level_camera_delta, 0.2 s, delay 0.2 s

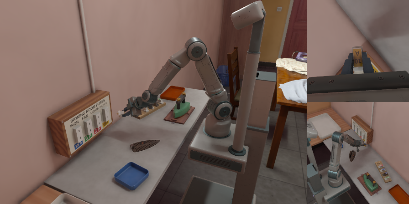R -192 658 1217, -71 62 33, 21 63 -74, 19. Base. Camera 816, -1 43 90, 100 2 0

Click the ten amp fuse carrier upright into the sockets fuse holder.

R488469414440553535481 B500500500
